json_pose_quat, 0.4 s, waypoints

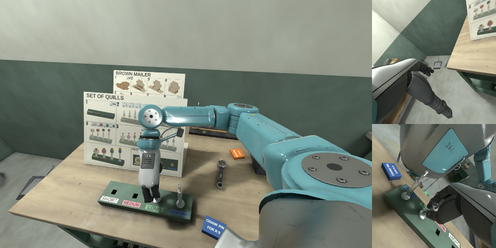R 373 -153 902, -1 4 -100, -67 74 3, 5, tips 15 36 124, 24 55 125, 7 56 125. L 516 236 1001, 0 0 -100, -100 0 0, 96, tips 15 12 123, 21 -106 124, 4 -106 125. Base. Head -46 36. Camera 156 -63 1311, 56 -58 -59, -72 -70 0
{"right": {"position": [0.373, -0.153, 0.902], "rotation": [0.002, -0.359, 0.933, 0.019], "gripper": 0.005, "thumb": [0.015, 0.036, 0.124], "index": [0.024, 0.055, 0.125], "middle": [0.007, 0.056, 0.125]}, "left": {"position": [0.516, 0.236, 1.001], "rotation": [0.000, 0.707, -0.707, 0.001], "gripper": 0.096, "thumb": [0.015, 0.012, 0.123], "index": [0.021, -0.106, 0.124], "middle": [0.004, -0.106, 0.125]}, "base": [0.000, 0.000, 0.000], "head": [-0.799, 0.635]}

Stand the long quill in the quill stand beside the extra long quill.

{"right": {"position": [0.373, -0.153, 0.900], "gripper": 0.000, "thumb": [0.017, 0.046, 0.120], "index": [0.023, 0.050, 0.123], "middle": [0.006, 0.050, 0.122]}, "head": [-0.796, 0.635]}
